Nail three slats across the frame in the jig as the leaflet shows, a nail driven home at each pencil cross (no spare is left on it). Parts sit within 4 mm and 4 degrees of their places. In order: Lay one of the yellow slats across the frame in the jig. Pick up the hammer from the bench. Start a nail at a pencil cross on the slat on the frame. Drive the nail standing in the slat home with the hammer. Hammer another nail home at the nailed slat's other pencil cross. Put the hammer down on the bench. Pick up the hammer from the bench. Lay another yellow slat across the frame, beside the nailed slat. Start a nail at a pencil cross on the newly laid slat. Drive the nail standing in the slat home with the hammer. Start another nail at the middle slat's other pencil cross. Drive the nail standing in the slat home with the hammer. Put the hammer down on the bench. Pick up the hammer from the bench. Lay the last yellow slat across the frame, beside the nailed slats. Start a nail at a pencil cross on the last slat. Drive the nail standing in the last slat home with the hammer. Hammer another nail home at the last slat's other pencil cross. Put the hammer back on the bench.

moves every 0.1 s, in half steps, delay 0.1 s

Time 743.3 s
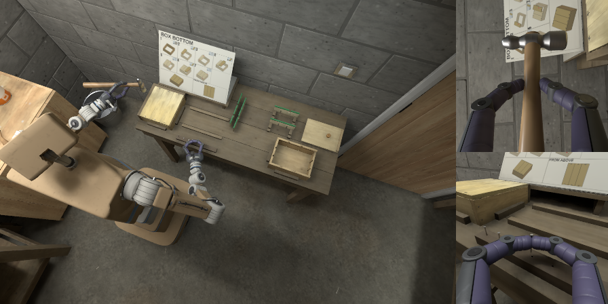C572 R444833380484513598599500516000t500493630i500505631e477787278 L359793440572501570499600500015t500516646i500484646e266812358

R465424521
R451428528502498500500
R435450534504496501500
R425472542508496502500
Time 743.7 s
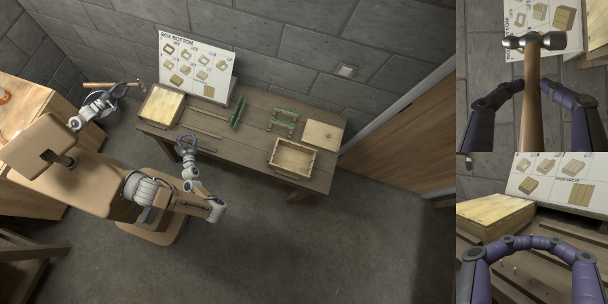C572 R435819385483513598599500517000t500493630i500505631e479784278 L359793440572501570499600500015t500516646i500484646e266812358

R422490544510494502500e463556547
R422498546510494502500e457554552
R420502545510494500500e452552550
R423502542510494500500
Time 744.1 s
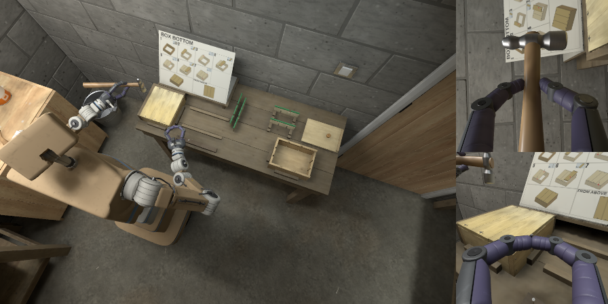C572 R419818395480506598598500520000t500493630i500505631e471795288 L359793440572501570499600499015t500516646i500484646e266812359

R423502542510492502500
R439500533508494502500
R472498514
R494498501
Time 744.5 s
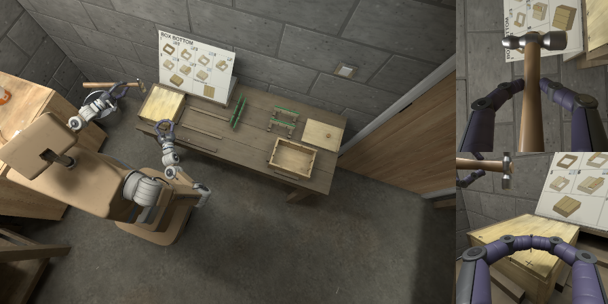C572 R404818403475499597597499525000t500493630i500505631e459805297 L359793440572501570499600499015t500516646i500484646e266811358

hold
hold
hold
hold
hold
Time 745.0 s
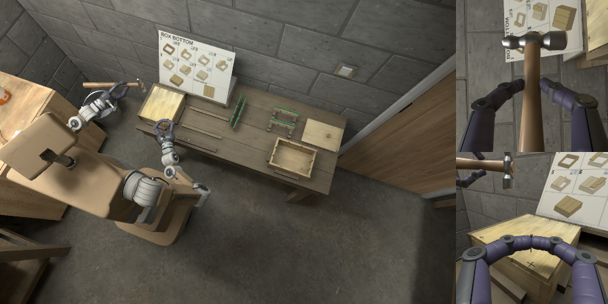C572 R404818403475500597597500525000t500493630i500505631e459805297 L359793440572501570499600499015t500516646i500484646e265811358

hold
R501498496
hold
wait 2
R500506498 L500456498
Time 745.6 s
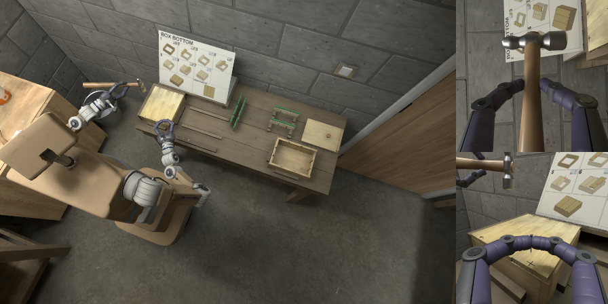C572 R404818403475500597597500525000t500493630i500505631e459805297 L359793440572501570499600499015t500516646i500484646e265811358

R500514498 L504420493
R501516496 L520420474503504497500t500473486i500539475
R499512496 L537444453505508495500
R498508498 L550470435506510493500
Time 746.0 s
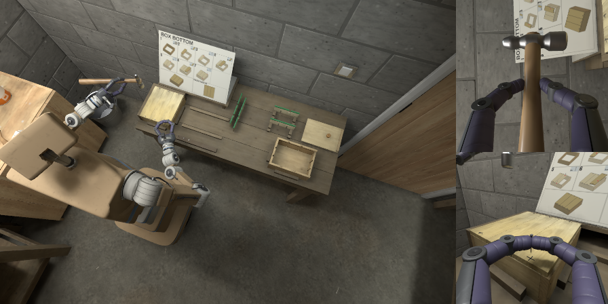C572 R404821403475499597597500525000t500493630i500505631e458805297 L361782438573500569500600500015t500517646i500485646e267811363

R500504498 L557490429506512493500
R500504498 L560496428508512492500
R500504498 L558496427508512492500
R498504498 L558498427508512494500
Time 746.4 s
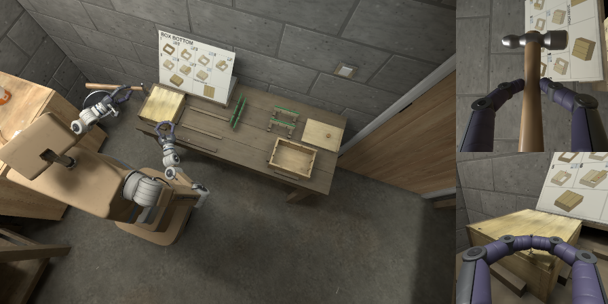C572 R405823403475499597597500525000t500493630i500505631e458806297 L373778423578494563504600504015t500517646i500485646e277815356

R498506498 L560498426506512493500
R498508498498500500500 L558498427506512493500
R500508498 L555496431506512493500
L533496456505508495500
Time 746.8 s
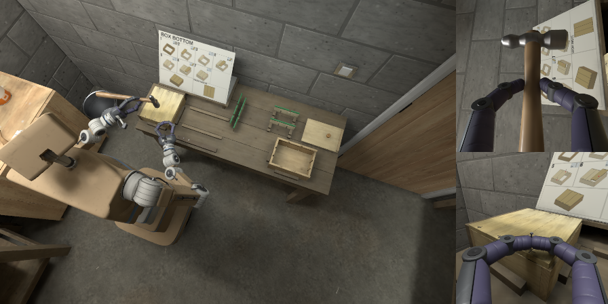C572 R405824403475499597597500525000t500493630i500505631e457806297 L386778408582488555509599509015t500517646i500485646e286817345

L510496484
hold
hold
hold
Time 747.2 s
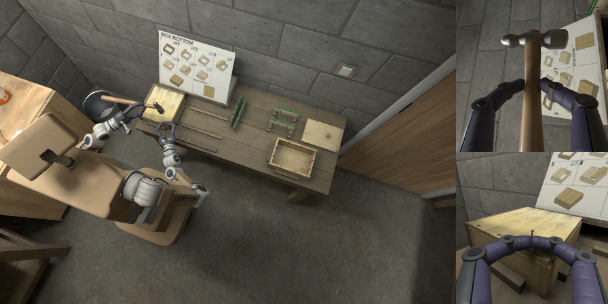C572 R405825403475500597597500525000t500493630i500505631e457806297 L391779402584485552511599510015t500517646i500485646e288817342

hold
hold
hold
L496496499
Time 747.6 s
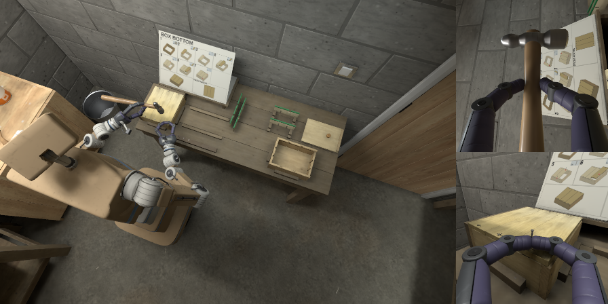C572 R405825403475500597597500525000t500493630i500505631e457806297 L390779402584485552511599510015t500517646i500485646e288817342

hold
hold
hold
L506512499494500499500
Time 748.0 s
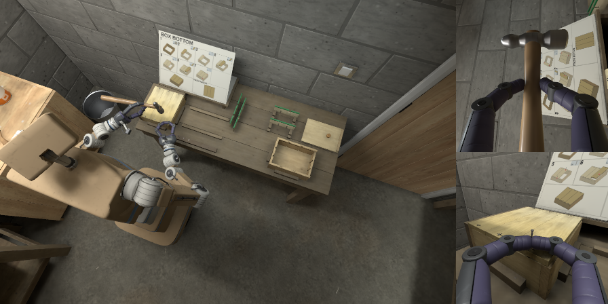C572 R405825403475500597597500525000t500493630i500505631e457806297 L390779402584485552511599510015t500517646i500485646e288817342

R497500497 L514524501488502497500
L510516500
hold
hold
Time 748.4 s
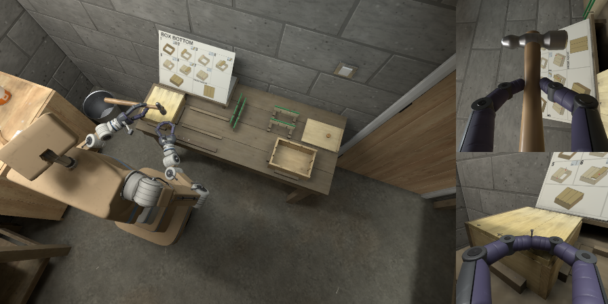C572 R405825403475500597597500525000t500493630i500505631e457806297 L392782403584487552512599505015t500517646i500485646e289817342

hold
L474624506503500531500
L454710512506500553500
L481550502501500513500
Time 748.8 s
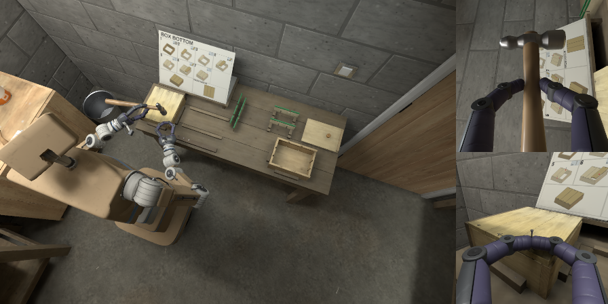C572 R405825403475500597597500525000t500493630i500505631e457806297 L391792403585494552503600506015t500517646i500485645e284817342

R498500500 L531340489494500462500
L538330488495500460500i500534479
L514434493498500483500
hold
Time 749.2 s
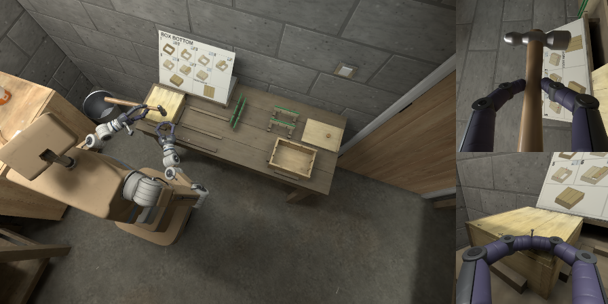C572 R405825403475500597597500525000t500493630i500505631e457806297 L392784403585489552510599505015t500519646i500487645e288817342

L494496499
hold
hold
L494494501494502490500
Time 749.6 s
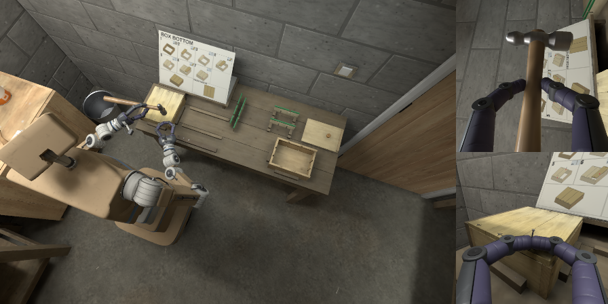C572 R404825403475500597597500525000t500493630i500505631e457806297 L392783403584487552512599505015t500518646i500486645e289817341

R497500497 L492494500487502485500
L494494501491502488500
hold
hold
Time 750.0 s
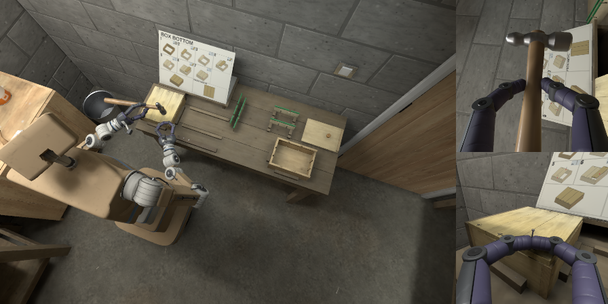C572 R404825403475500597597500525000t500493630i500505631e457806297 L392782403584485552519598499015t500518646i500486645e288817341

L498496498
hold
R497500497
R495500497
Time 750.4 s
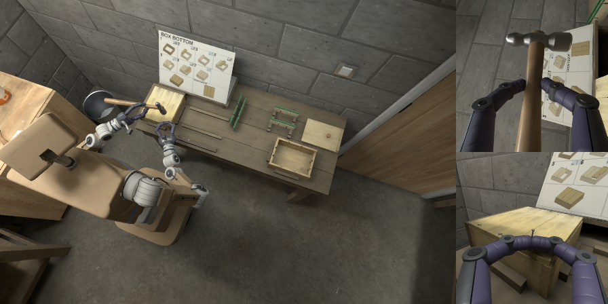C572 R404825403475500597597500525000t500493630i500505631e457806297 L392782403584485552519598499015t500518646i500486645e288817341

hold
hold
hold
L499494496502498502500
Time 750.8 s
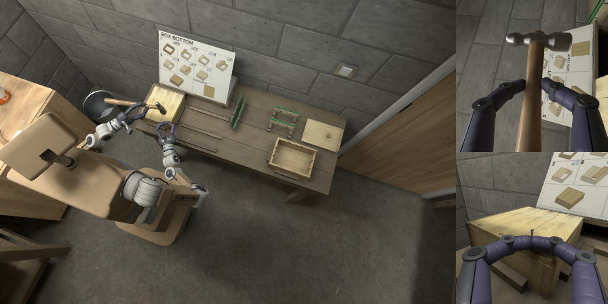C572 R404825403475500597597500525000t500493630i500505631e457806297 L392782403584485552519598499015t500518646i500486645e288817341

R498500498 L500492492503498505500
hold
L498496498502500500500
hold
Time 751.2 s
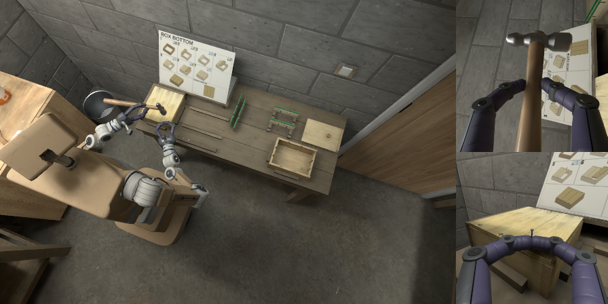C572 R404825403475500597597500525000t500493630i500505631e457806297 L392782402584486552516599500015t500518646i500486645e289817340

Lt500470484i500535479
L494516499501500504500
L470622505503500531500
L453696510503500548500
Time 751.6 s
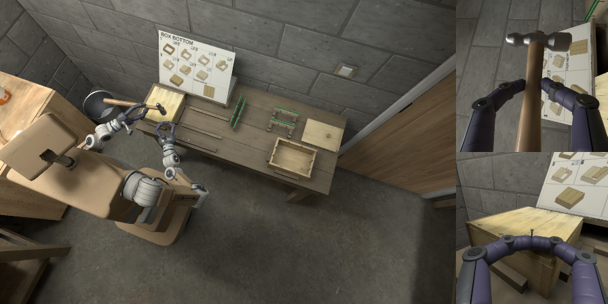C572 R404825403475500597597500525000t500493630i500505631e457806297 L392784402584487552514599501015t500518646i500486645e288817341

L485538501500500508500
L533342491497500460500t500472486i500538477
L539334490497500460500
L514434493
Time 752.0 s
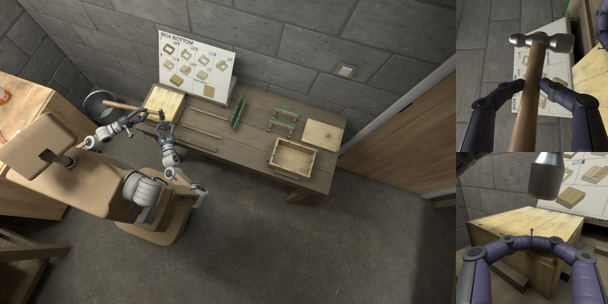C572 R404825403475500597597500525000t500493630i500505631e457806297 L390790403585491552510600501015t500516645i500484647e285817340

hold
hold
hold
hold
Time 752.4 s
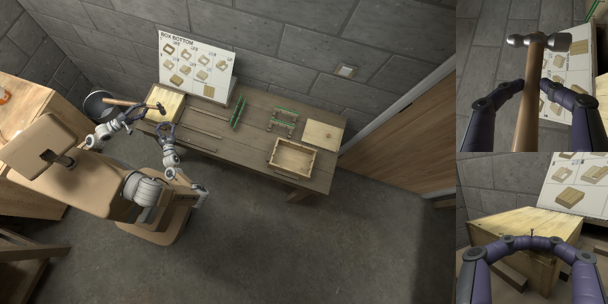C572 R404825403475500597597500525000t500493630i500505631e457806297 L392782402584486552515599501015t500517645i500484646e289817341

R498486498
R498472498e513492507 L498496498
R498464500
R498466500
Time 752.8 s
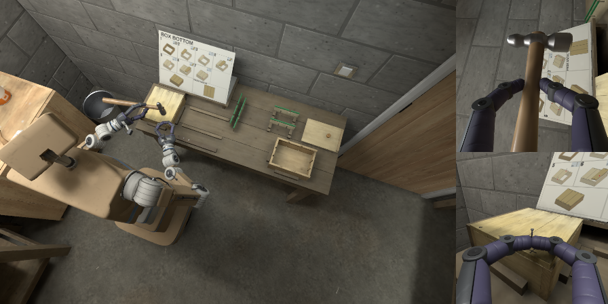C572 R404823403475500597597500525000t500493630i500505631e458806297 L392782402584486552515599501015t500517645i500485646e289817341

R498478498
hold
R498496500
hold
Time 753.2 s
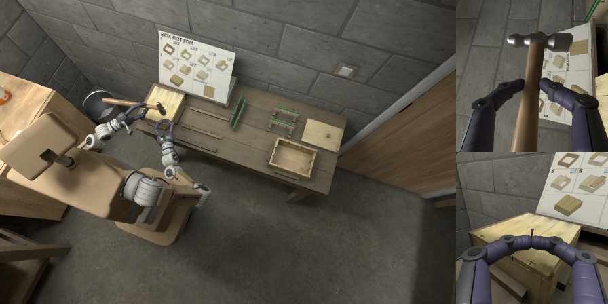C572 R404819403475500597597500525000t500493630i500505631e460805297 L392782402584486552515599501015t500517645i500485646e289817340

hold
hold
hold
R496496499
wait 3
R498510500 L498496498503500497500
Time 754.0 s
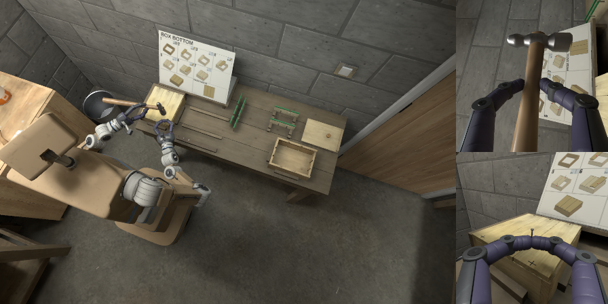C572 R404818403475500597597500525000t500493630i500505631e459805298 L392782402584486552515599501015t500517645i500485646e289817340

R500522500 L498498498503500495500t500473486i500539476
R500524500 L498498498505500495500
R500522500 L500498500505500495500
R500516500 L500498500505500495500
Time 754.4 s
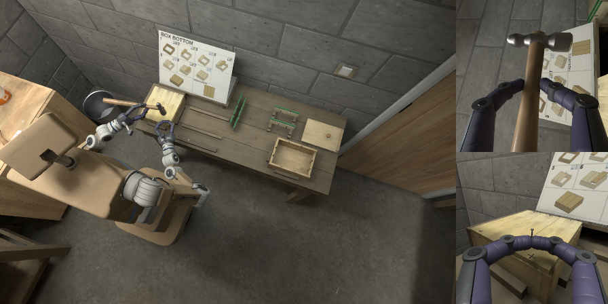C572 R404822403475500597597500525000t500493630i500505631e458806298 L392782402584483552518598503015t500517645i500485646e288817340

R498508498 L498498498505500495500
R498502498 L498498498
hold
L498494500500500498500
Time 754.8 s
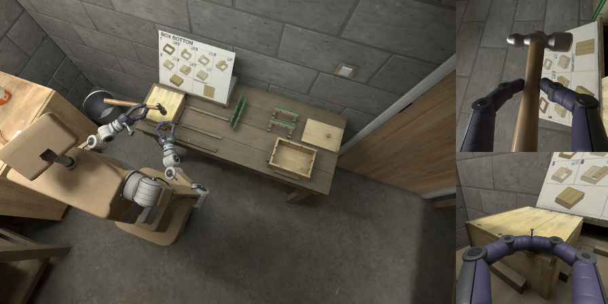C572 R404825403475500597597500525000t500493630i500505631e457806297 L392783402584480551520598506015t500517645i500485646e288817341

hold
hold
L498496498
hold
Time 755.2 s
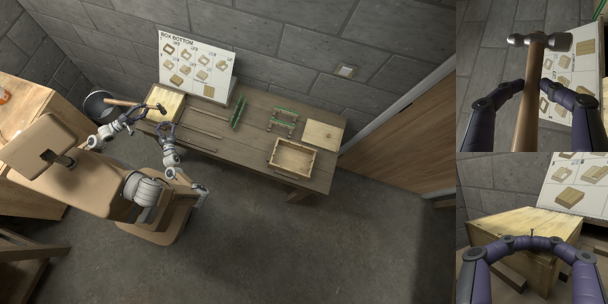C572 R404825403475500597597500525000t500493630i500505631e457806297 L392783402584480551520598506015t500517645i500485646e288817341

R498500500 L496496499500500498500
L496496501501500496500
hold
hold
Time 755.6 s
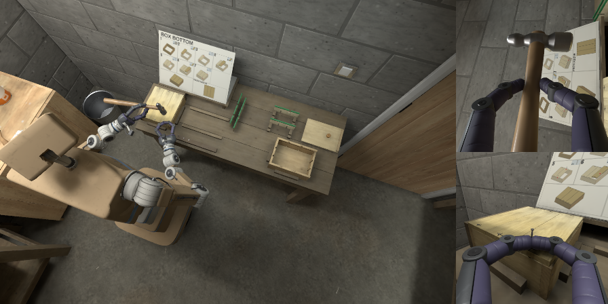C572 R404825403475500597597500525000t500493630i500505631e457806297 L392783402583479551521598507015t500517645i500485646e287817341

L498496498
hold
L494516499501500504500
L470622505503500531500
L453698510503500550500
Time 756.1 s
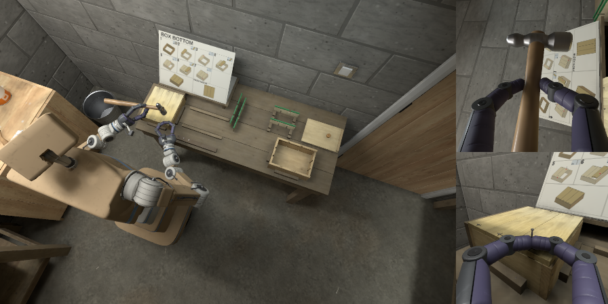C572 R404825403475500597597500525000t500493630i500505631e457806298 L391787402584481551517598508015t500516645i500484646e282817341

L485542503500500510500
L533338491497500460500
L537334490497500460500i500536477
L514430493
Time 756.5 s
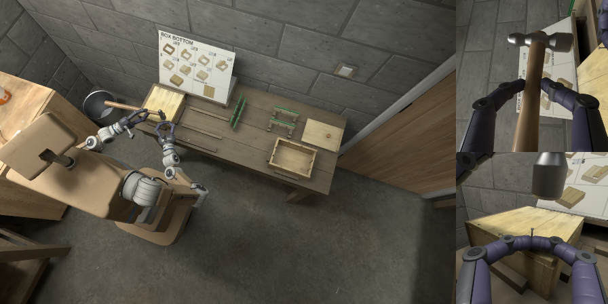C572 R404825404475500597597500525000t500493630i500505631e457806298 L390791403585484551514599507015t500517645i500485646e283817341

hold
L496494499501500496500
hold
L498496498
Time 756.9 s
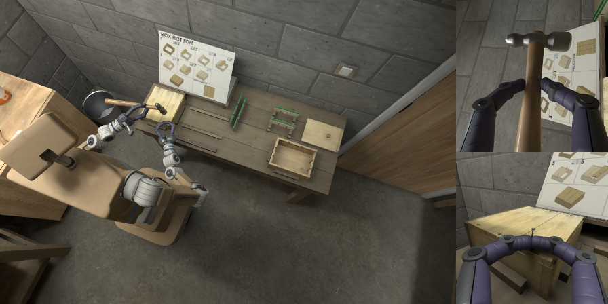C572 R404825403475500597597500525000t500493630i500505631e457806298 L392783402583479551521598507015t500518645i500486646e287817341

hold
R497498497
hold
R497498497
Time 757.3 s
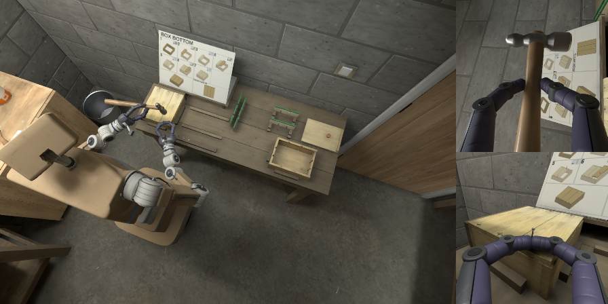C572 R404825403475500597597500525000t500493630i500505631e457806297 L392783402583478551521597507015t500518645i500486646e287817341

R497498497
hold
R497498497
hold
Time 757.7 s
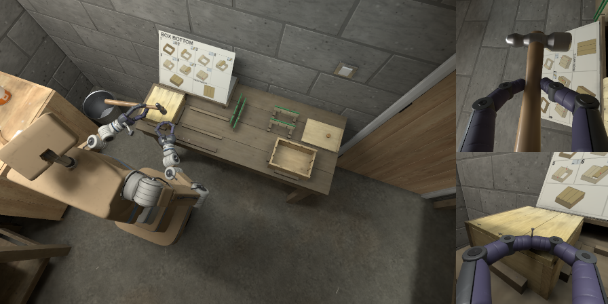C572 R404825403475500597597500525000t500493630i500505631e457806297 L392783402583478551521598507015t500518645i500486646e287817341

hold
R498496498
R498492498
R500492498
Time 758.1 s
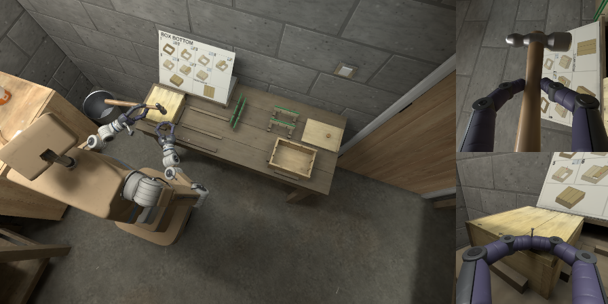C572 R404825403475500597597500525000t500493630i500505631e457806297 L392783402583478551521598507015t500518645i500486646e287817341

R502494500
R502496500
hold
hold
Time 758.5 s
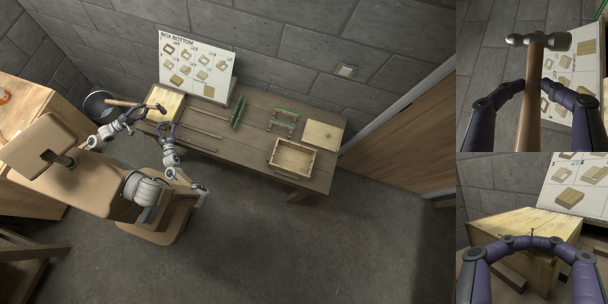C572 R404825403475500597597500525000t500493630i500505631e457806297 L392783402583478551521598507015t500518645i500486646e287817341

hold
L502494498499500506500
L507492497497498512500
L505492497498498508500
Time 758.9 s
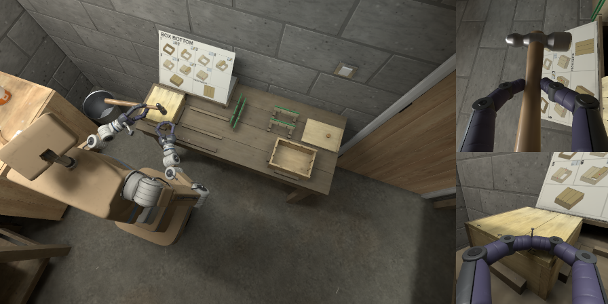C572 R404825403475500597597500525000t500493630i500505631e457806297 L393783402584482551518598506015t500518645i500486646e288817341

hold
L498496498
hold
L492516500501500504500
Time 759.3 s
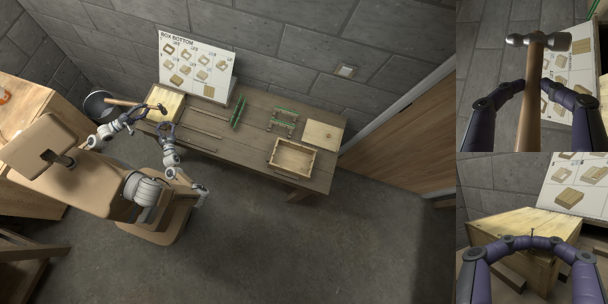C572 R405825403475500597597500525000t500493630i500505631e457806297 L393783402584484552515599506015t500518645i500486646e289817340

L468622507503500531500
L448696511503500550500
L485534501500500508500
L538338488495500460500t500474487i500539475
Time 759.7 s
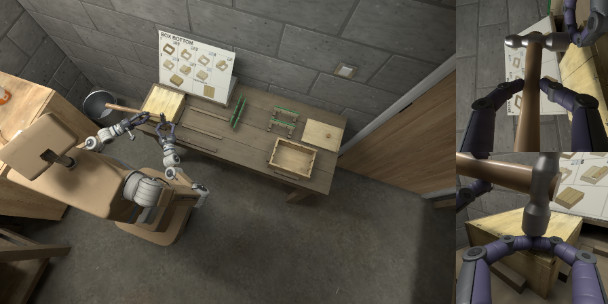C572 R404825403475500597597500525000t500493630i500505631e457806297 L387808404585502552493600507015t500518646i500486645e279817340

L542332489497500460500t500471486i500536478
L516426491
L498488498501500496500
hold
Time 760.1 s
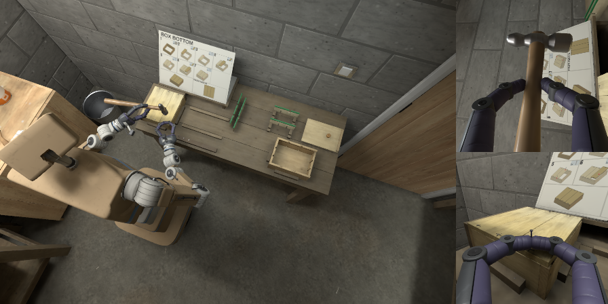C572 R405825403475500597597500525000t500493630i500505631e457806297 L394783402584486552514599505016t500518646i500486646e289817340

hold
hold
R498500498 L494496499495500495500
L488498499494502492500
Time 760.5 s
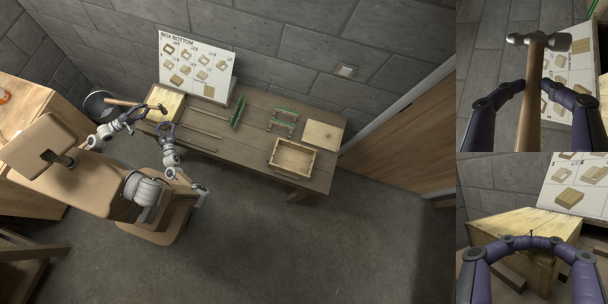C572 R405825403475500597597500525000t500493630i500505631e457806297 L393783402584485552515599504015t500518646i500486646e289817340

R498500498 L490496500495502495500
L494496499498500498500
L498496500
hold
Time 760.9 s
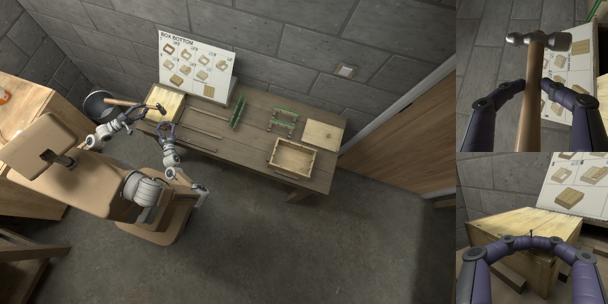C572 R405825403475500597597500525000t500493630i500505631e457806297 L392783402584484552517598502015t500518646i500486646e288817340

hold
L497496497
hold
hold
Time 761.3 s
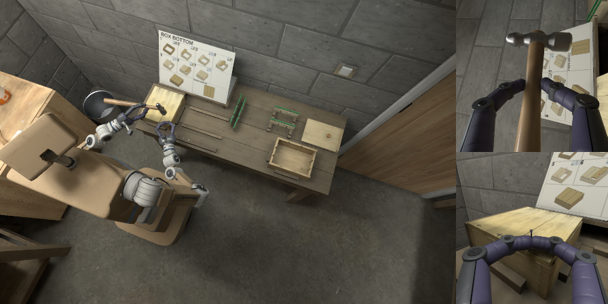C572 R405825403475500597597500525000t500493630i500505631e457806297 L392783402584484552517599502015t500518646i500486646e288817340

L498496498
hold
hold
L470622505503500531500
L451708509504500552500
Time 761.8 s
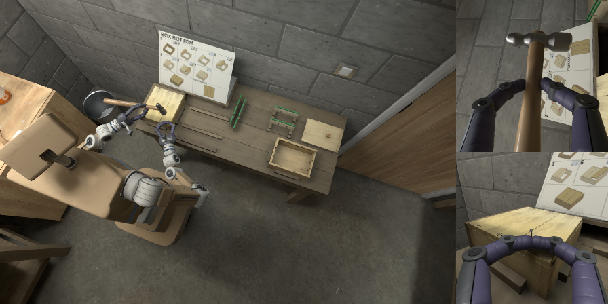C572 R405825403475500597597500525000t500493630i500505631e457806297 L391785402584485552515599503015t500518646i500486646e288817340

L481552502501500513500
L531344491496500462500e561504510
R502498498 L537332490497500460500t500470484i500534479
L516426493498500481500i500537477
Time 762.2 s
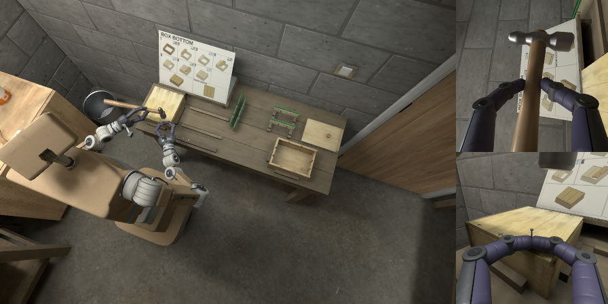C572 R404825403475500597597500525000t500493630i500505631e457806297 L391786402585486552514599503015t500518646i500486646e283817340

hold
hold
hold
hold
